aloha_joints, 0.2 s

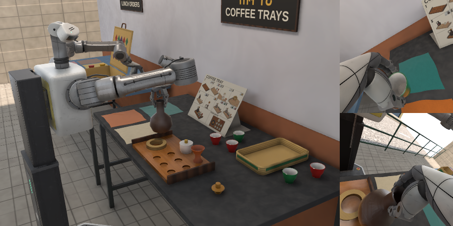R joints 90 50 -79 107 129 -62 -60, 531 -28 224, 1 0 -100, -58 82 0, 33, tips 14 24 134, 26 73 136, 6 75 135, -11 47 60. L joints 70 88 -68 98 -106 58 -134, 638 427 243, 1 0 -100, -98 -21 0, 49, tips 13 -17 134, 26 -82 135, 7 -83 135, -11 -47 60. Torso joints 724. Base. Camera -334 -1502 828, 50 79 -36, 84 -54 -4
[1.224, 1.541, -1.183, 1.706, -1.853, 1.015, -2.340, 0.47, 0.013, -0.017, 0.134, 0.026, -0.082, 0.135, 0.007, -0.083, 0.135, -0.011, -0.047, 0.060, 1.578, 0.867, -1.377, 1.869, 2.249, -1.076, -1.042, 0.32, 0.014, 0.024, 0.134, 0.026, 0.073, 0.136, 0.006, 0.075, 0.135, -0.011, 0.047, 0.060, 0.724, 0.000, 0.000, 0.000]

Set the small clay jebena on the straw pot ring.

[1.224, 1.541, -1.183, 1.708, -1.854, 1.015, -2.339, 0.33, 0.017, -0.026, 0.133, 0.025, -0.077, 0.135, 0.007, -0.078, 0.134, -0.011, -0.047, 0.060, 1.562, 0.893, -1.353, 1.913, 2.279, -1.151, -1.127, 0.18, 0.014, 0.049, 0.127, 0.024, 0.060, 0.131, 0.006, 0.063, 0.131, -0.011, 0.047, 0.060, 0.724, 0.000, 0.000, 0.000]
